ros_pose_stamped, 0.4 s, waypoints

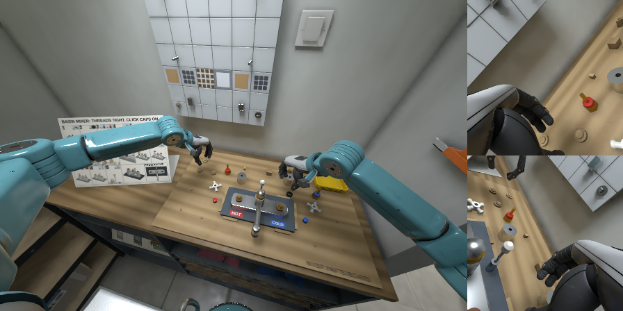R 532 -84 139, 0 0 -100, 84 55 0, 42, tips 15 18 124, 24 75 126, 6 75 125. L 578 259 125, 0 0 -100, -97 26 0, 37, tips 15 -21 124, 24 -73 125, 6 -73 125. Base. Camera 146 21 578, 72 18 -67, 24 -97 0
right_pose: {position: {x: 0.5316, y: -0.0842, z: 0.1387}, orientation: {x: 0.476, y: 0.879, z: 0.000, w: 0.000}}
right_gripper: {position: 0.0415}
right_thumb: {thumb_x: 0.0153, thumb_y: 0.0184, thumb_z: 0.1244}
right_index: {index_x: 0.0241, index_y: 0.0746, index_z: 0.1257}
right_middle: {middle_x: 0.0059, middle_y: 0.0752, middle_z: 0.1252}
left_pose: {position: {x: 0.5777, y: 0.2585, z: 0.1250}, orientation: {x: -0.610, y: 0.793, z: -0.002, w: 0.000}}
left_gripper: {position: 0.0368}
left_thumb: {thumb_x: 0.0150, thumb_y: -0.0209, thumb_z: 0.1242}
left_index: {index_x: 0.0237, index_y: -0.0727, index_z: 0.1253}
left_middle: {middle_x: 0.0063, middle_y: -0.0727, middle_z: 0.1252}
base: {forward: 0.0000, left: 0.0000, turn_left: 0.000}

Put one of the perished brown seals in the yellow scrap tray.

right_pose: {position: {x: 0.4848, y: 0.0407, z: 0.1572}, orientation: {x: 0.492, y: 0.870, z: -0.001, w: 0.000}}
right_gripper: {position: 0.0401}
right_thumb: {thumb_x: 0.0153, thumb_y: 0.0194, thumb_z: 0.1244}
right_index: {index_x: 0.0241, index_y: 0.0749, index_z: 0.1257}
right_middle: {middle_x: 0.0069, middle_y: 0.0742, middle_z: 0.1252}
left_pose: {position: {x: 0.5779, y: 0.2581, z: 0.1246}, orientation: {x: -0.610, y: 0.792, z: -0.001, w: -0.001}}
left_gripper: {position: 0.0369}
left_thumb: {thumb_x: 0.0151, thumb_y: -0.0204, thumb_z: 0.1242}
left_index: {index_x: 0.0238, index_y: -0.0726, index_z: 0.1253}
left_middle: {middle_x: 0.0063, middle_y: -0.0731, middle_z: 0.1252}
